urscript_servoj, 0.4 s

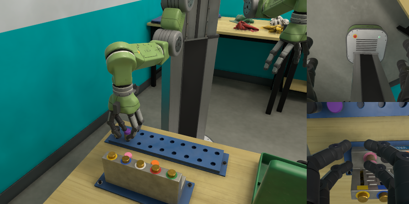R joints 51 -5 23 86 134 129 38, 319 -489 123, 1 0 -100, 70 71 0, 18, tips 19 -17 147, 18 17 146, -18 17 146, -18 -16 147. L joints -18 -46 87 74 114 154 -138, 374 102 283, 0 0 -100, 0 -100 0, 126, tips 18 74 147, 18 -74 147, -18 -74 147, -18 74 147. Torso joints 791. Base. Camera 904 -634 595, -79 33 -51, 39 92 -1
servoj([0.8877, -0.0958, 0.3956, 1.5019, 2.3390, 2.2466, 0.6600]) # right
rq_move(219) # right
set_thumb([0.019, -0.017, 0.147]) # right
set_index([0.018, 0.017, 0.146]) # right
set_middle([-0.018, 0.017, 0.146]) # right
set_ring([-0.018, -0.016, 0.147]) # right
servoj([-0.3108, -0.8054, 1.5230, 1.2920, 1.9975, 2.6944, -2.4039]) # left
rq_move(0) # left
set_thumb([0.018, 0.074, 0.147]) # left
set_index([0.018, -0.074, 0.147]) # left
set_middle([-0.018, -0.074, 0.147]) # left
set_ring([-0.018, 0.074, 0.147]) # left
set_torso([0.791])
set_base([0.000, 0.000, 0.0000])

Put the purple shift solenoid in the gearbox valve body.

servoj([1.0216, -0.2795, 0.3962, 1.6470, 2.3634, 2.2003, 0.5717]) # right
set_middle([-0.018, 0.017, 0.147]) # right
set_ring([-0.018, -0.017, 0.147]) # right
servoj([-0.3113, -0.8005, 1.5218, 1.2880, 1.9977, 2.6941, -2.4033]) # left
set_base([0.000, 0.000, 0.0002])
